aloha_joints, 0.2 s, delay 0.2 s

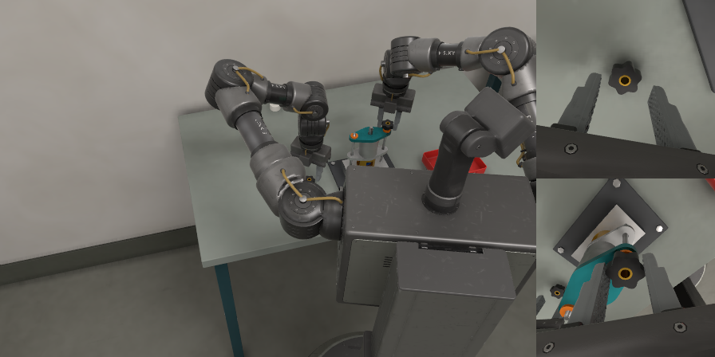R joints 126 -13 -125 79 -52 43 18, 528 49 198, 0 0 -100, -22 -98 0, 34. L joints 107 37 -120 121 -67 2 149, 450 265 48, 0 0 -100, -37 -93 0, 48. Torso joints 683. Base. Camera -578 223 1172, 66 11 -74, 12 -99 -4
[1.866, 0.651, -2.094, 2.109, -1.163, 0.030, 2.598, 0.43, 2.202, -0.229, -2.190, 1.373, -0.904, 0.746, 0.312, 0.31, 0.683, 0.000, 0.000, 0.000]

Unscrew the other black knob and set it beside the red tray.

[1.867, 0.652, -2.094, 2.108, -1.163, 0.032, 2.597, 0.43, 2.211, -0.236, -2.209, 1.366, -0.883, 0.764, -0.640, 0.21, 0.682, 0.000, 0.000, 0.000]
